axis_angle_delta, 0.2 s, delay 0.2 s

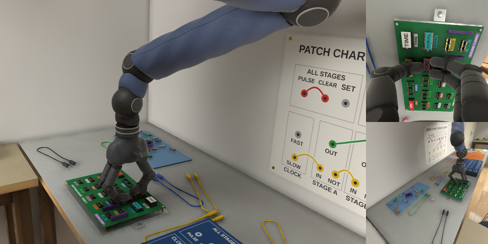R 452 -339 27, 0 0 -100, -73 69 0, 11, tips 0 -18 156, 15 15 157, -15 15 158. Camera -346 -635 507, 94 18 -30, 20 -98 4

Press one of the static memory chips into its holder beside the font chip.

position: 0.3 0.0 0.8; rotation: 0.10 -0.20 -0.97 2.0; gripper: 1.2; thumb: 0.0 -0.1 0.2; index: 0.0 0.1 0.2; middle: 0.0 0.2 0.2
